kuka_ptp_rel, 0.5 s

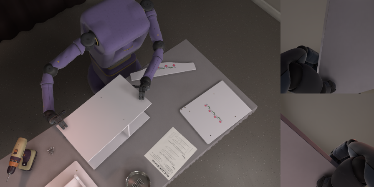R joints 84 88 -88 60 69 66 38, 574 -692 240, 99 12 1, -1 0 100, 3, tips 17 28 106, 26 46 106, 7 46 106. L joints 92 -14 -87 49 -82 -46 150, 699 -226 233, 74 -67 -1, -1 0 -100, 3, tips 17 -35 105, 26 -54 106, 7 -54 106. Torso joints 139. Camera 1209 -666 1641, -34 29 -89, 61 79 2

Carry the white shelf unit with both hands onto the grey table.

R: PTP_REL {A1 1.16, A2 1.29, A3 1.38, A4 2.00, A5 -1.22, A6 -2.31, A7 0.15}
R: GRIP(0.0)
L: PTP_REL {A1 0.77, A2 1.01, A3 1.29, A4 2.24, A5 1.33, A6 1.10, A7 -2.05}
L: GRIP(0.0)
L: SET_thumb({thumb_x 1.1, thumb_y -2.6, thumb_z -2.6})
L: SET_index({index_x 0.0, index_y 2.0, index_z -1.3})
L: SET_middle({middle_x 0.0, middle_y 1.0, middle_z -0.3})
